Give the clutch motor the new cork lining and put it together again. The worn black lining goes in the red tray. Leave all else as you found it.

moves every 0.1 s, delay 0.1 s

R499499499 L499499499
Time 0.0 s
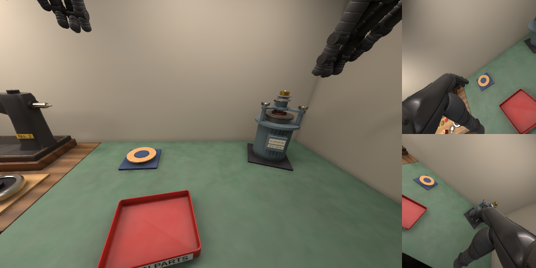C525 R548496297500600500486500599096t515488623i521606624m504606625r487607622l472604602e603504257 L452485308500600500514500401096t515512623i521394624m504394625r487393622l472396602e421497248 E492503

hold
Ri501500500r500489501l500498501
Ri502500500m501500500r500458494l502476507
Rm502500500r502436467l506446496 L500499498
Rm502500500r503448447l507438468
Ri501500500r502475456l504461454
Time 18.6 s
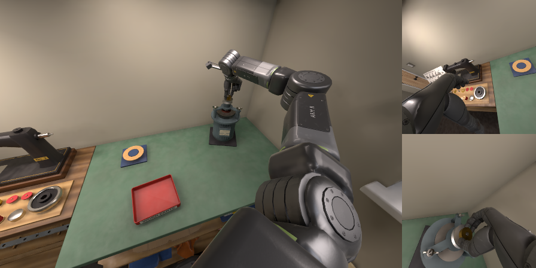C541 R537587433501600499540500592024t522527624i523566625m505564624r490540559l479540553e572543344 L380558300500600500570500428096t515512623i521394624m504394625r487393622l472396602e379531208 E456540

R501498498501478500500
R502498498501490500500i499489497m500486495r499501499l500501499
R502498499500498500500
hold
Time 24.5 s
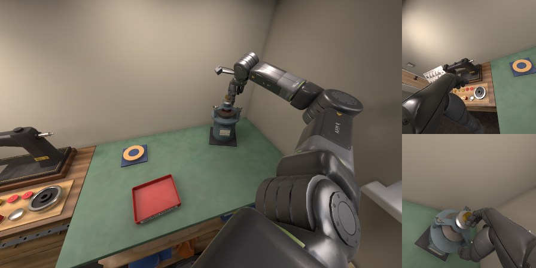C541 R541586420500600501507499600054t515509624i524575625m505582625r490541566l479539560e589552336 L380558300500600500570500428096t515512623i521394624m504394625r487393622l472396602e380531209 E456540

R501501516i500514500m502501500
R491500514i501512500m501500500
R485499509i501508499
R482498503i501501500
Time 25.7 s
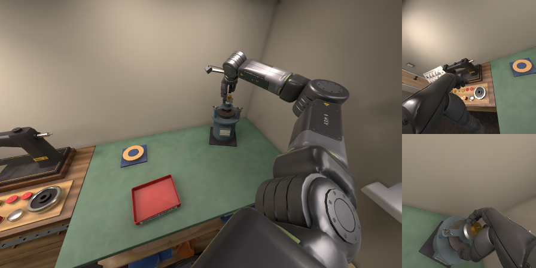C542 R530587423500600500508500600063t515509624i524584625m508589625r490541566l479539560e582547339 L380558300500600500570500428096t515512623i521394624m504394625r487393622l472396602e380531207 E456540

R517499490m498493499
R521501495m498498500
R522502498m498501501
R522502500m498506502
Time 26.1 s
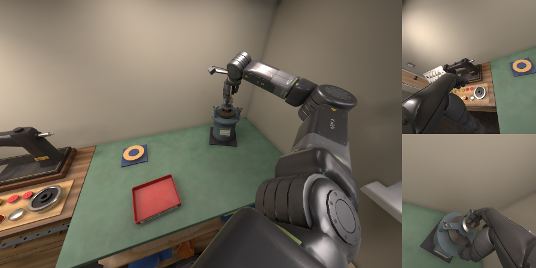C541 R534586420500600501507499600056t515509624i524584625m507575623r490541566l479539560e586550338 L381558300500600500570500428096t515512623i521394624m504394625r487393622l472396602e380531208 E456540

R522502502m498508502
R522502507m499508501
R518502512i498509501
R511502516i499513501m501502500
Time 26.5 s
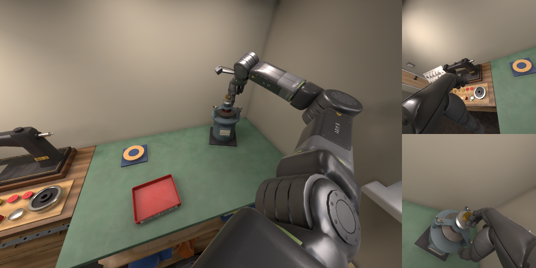C541 R541586420500600501507499600054t515509624i524575625m505582625r490541566l479539560e589552336 L380558300500600500570500428096t515512623i521394624m504394625r487393622l472396602e380531209 E456540

R502501516i500515501
R492500513i501513500
R486499508i501509499
R481498503i501503499e489488506
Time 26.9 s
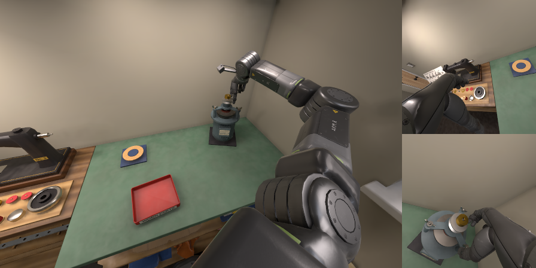C541 R542587425500600500508500600062t515509624i522588626m506584625r490541566l479539560e585550337 L380558300500600500570500428096t515512623i521394624m504394625r487393622l472396602e379531208 E456540

R482498499i501500500e490491507
R483497498i501496500e491491505
R489498502i500494500e491496506
R501498509i500494500m502494499e494497503
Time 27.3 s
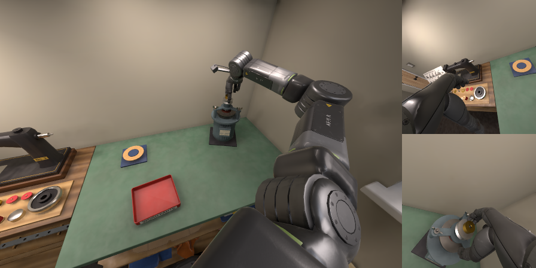C541 R536587427500600500509500600066t515509624i524591625m505589626r490541566l479539560e582547339 L380558300500600500570500428096t515512623i521394624m504394625r487393622l472396602e379531207 E456540

R510499513m501493499
R510498512
R504498507m500500501
R501498502i500499500
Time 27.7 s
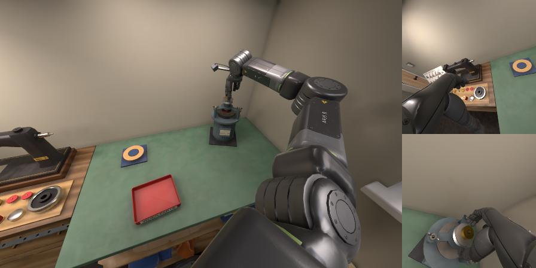C541 R537586431500600500508500600060t515509624i524585625m507583625r490541566l479539560e579545341 L380558300500600500570500428096t515512623i521394624m504394625r487393622l472396602e380531207 E456540

hold
hold
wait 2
Rt500505500i500495500m500495499
hold
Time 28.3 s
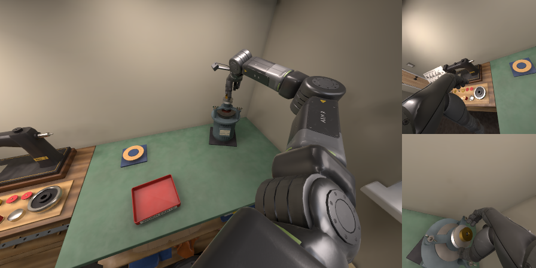C541 R537586432500600500508500600059t515510624i524583625m507583626r490541566l479539560e579545341 L380558300500600500570500428096t515512623i521394624m504394625r487393622l472396602e380531207 E456540

Rt500505500i500495500m500495500
Rt500504500i500495500m500495500
Rt500504500i500495500m500495500
Rt500504500i500495500m500495500
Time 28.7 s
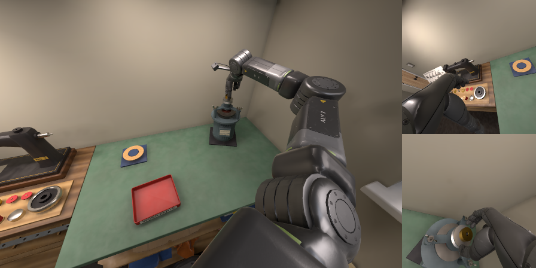C541 R537586432500600500508500600047t515515624i524577625m507577625r490541566l479539560e579545341 L380558300500600500570500428096t515512623i521394624m504394625r487393622l472396602e380531207 E456540

Rt500504500i500496500m500495500
Rt500504500i500496500m500495500
Rt500504500i500496500m500495500
Rt500504500i500496500m500495500
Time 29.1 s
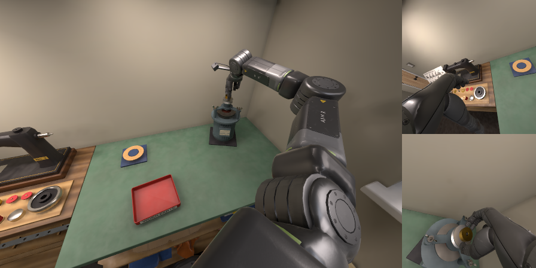C541 R537586432500600500508500600037t515520624i524572625m506571625r490541566l479539560e579545341 L380558300500600500570500428096t515512623i521394624m504394625r487393622l472396602e380531207 E456540

Rt499504500i500496500m500495500
Rt499504500i500496500m500495500
Rt500504500i500496500m500501500
Rt500504500i500501500m500501500
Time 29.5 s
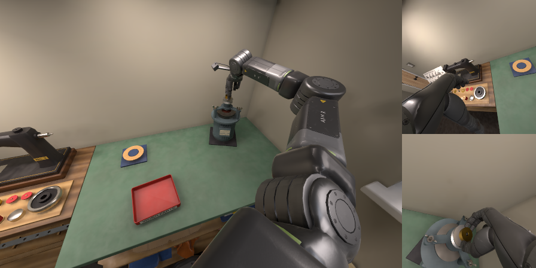C541 R538586432500600500508500600029t515524624i524568625m506567626r490541566l479539560e579545341 L380558300500600500570500428096t515512623i521394624m504394625r487393622l472396602e379531207 E456540

Rt500503500i500499500m500497499
Rt501507498i499496499m500493498r500500498l500501498
Rt501509498i499494499m500492498r500500497l501500497
Rl501501497
Rt501510498i500494499m499493498r500500497l501501497
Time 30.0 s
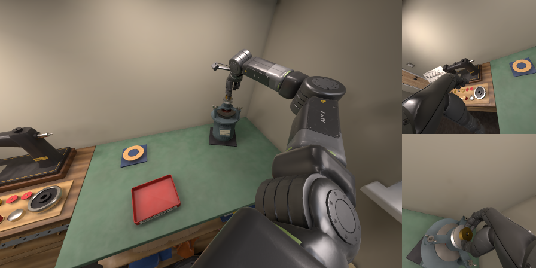C541 R537586432500600500508500600026t515526624i523567625m507566625r490541563l479539557e579545341 L380558300500600500570500428096t515512623i521394624m504394625r487393622l472396602e379531207 E456540

Rr500500497
Rl500500498
R500497498m500494498r500500497l500500498
R500496498
R500494498i499494498r500501497l500501498
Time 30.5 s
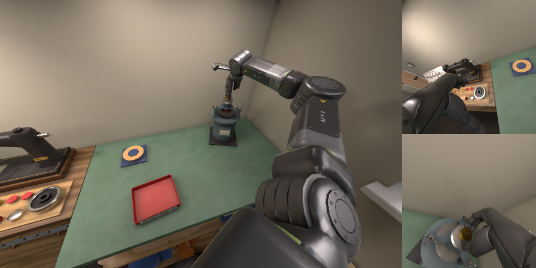C541 R537586432500600500508500600026t515526624i524567626m506565625r490541560l479540554e579545341 L380558300500600500570500428096t515512623i521394624m504394625r487393622l472396602e379531207 E456540

R499493498
R499492498
R500492498r500501498l500501498
R500491498t501511497
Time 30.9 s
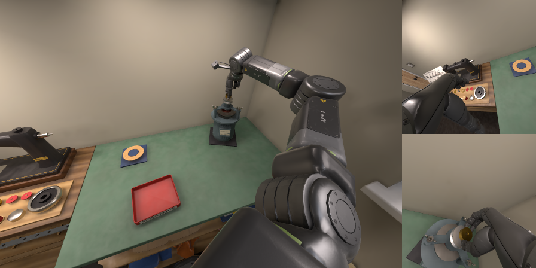C541 R537585432500600500508500600026t515526624i524567625m506565625r490541558l479541552e578545341 L380558300500600500570500428096t515512623i521394624m504394625r487393622l472396602e379531207 E456540

R500488499t501512497i499493499m500494498
R501483499t501510498i499494499m500495499r499501499
R509482501500501500500
R520483503500503500500m500495498
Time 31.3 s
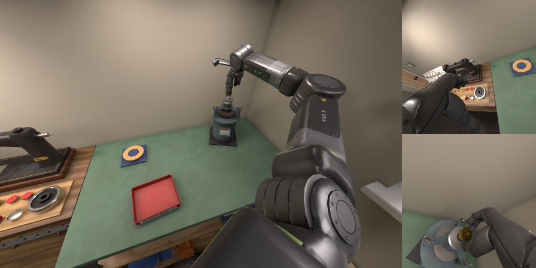C541 R538581432500600500508500600025t515526624i524567625m506565625r490542556l478542551e578544341 L380558300500600500570500428096t515512623i521394624m504394625r487393622l472396602e379531207 E456540

R533491503500504500500t501511497
R544500499500504500500t501513497i498493498m500494497
R549512493500505500500t502514497m500493498
R546523485500505500500i499492498
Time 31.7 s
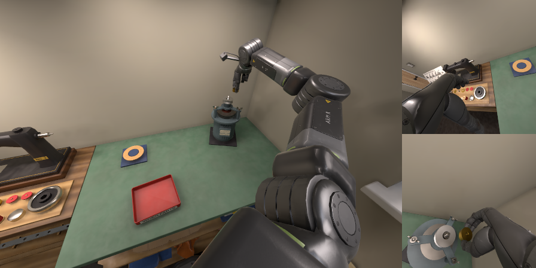C541 R549578434500600500513500599025t515526624i524567625m506565625r490543556l478542551e581545340 L380558300500600500570500428096t515512623i521394624m504394625r487393622l472396602e380531207 E456540

R537532479500505500500
R528538475500505500500t501514496
R521543473500505499500
R516546473500505499500
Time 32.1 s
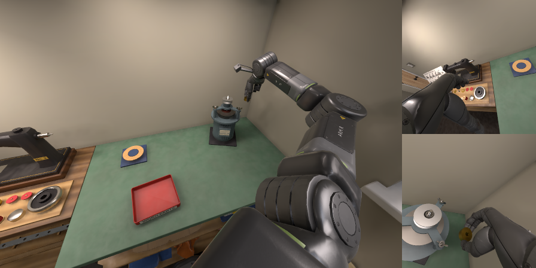C541 R564590427500600500520500598025t515526624i524567625m506564626r490543556l478542551e592555332 L380558300500600500570500428096t515512623i521394624m504394625r487393622l472396602e379531207 E456540

R511548474500505500500e518524477
R508550476500505500500
R504551478500505501500
R503552480500505500500
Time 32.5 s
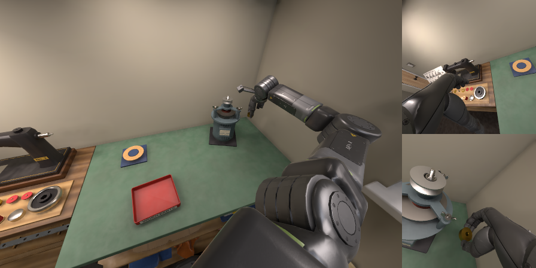C541 R570609418500600500526500596025t515526624i524567625m506565626r490543556l478542551e600565323 L380558300500600500570500428096t515512623i521394624m504394625r487393622l472396602e379531207 E456540

R502552482500505500500e504492497
R501553485500505500500e499483505
R500553488500505500500e493482512
R499553491500505500500e487486519
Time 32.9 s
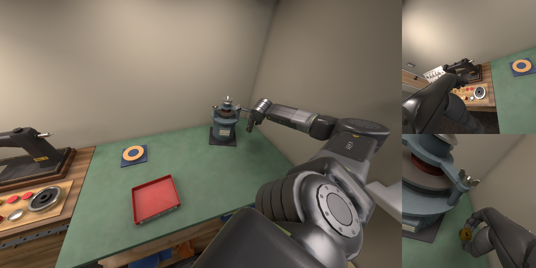C541 R571633410500600500534500594025t515526624i524567625m506565626r490543556l478542551e601561322 L380558300500600500570500428096t515512623i521394624m504394625r487393622l472396602e379531208 E456540

R499547493500505500500e484491521
R499538495500504500500e483495520
R499527498500503500500
R500520499500502500500
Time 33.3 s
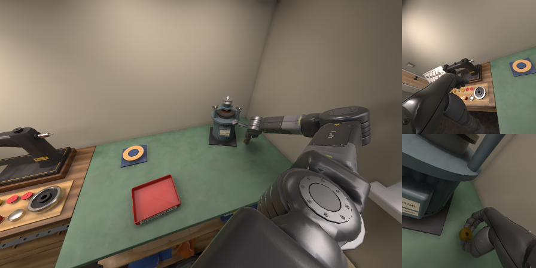C541 R571650408500600500539500592025t515526624i524567625m506565626r490543556l478542551e596559328 L380558300500600500570500428096t515512623i521394624m504394625r487393622l472396602e379531207 E456540

R500516498
R500512498
R499508499
R499503500
